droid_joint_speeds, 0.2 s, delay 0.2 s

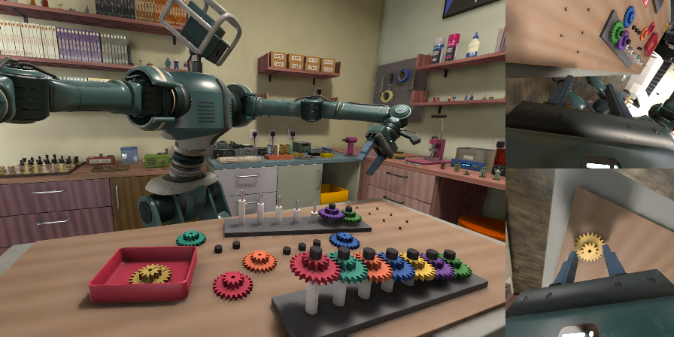R joints 82 76 -95 50 -83 79 -113, 404 -670 46, 1 0 -100, -100 5 -1, 46. L joints 89 16 -103 18 141 -104 -25, 585 181 136, -33 -59 -74, -38 -64 67, 60. Torso joints 429. Base. Camera 697 -660 278, -53 82 -20, 84 55 2

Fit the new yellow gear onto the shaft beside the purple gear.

[-0.01, 0.01, 0.00, 0.01, 0.01, -0.01, 0.00, 0.58, 0.00, 0.00, 0.00, 0.00, 0.00, 0.00, 0.00, 0.45, 0.000, 0.000, 0.000, 0.00]
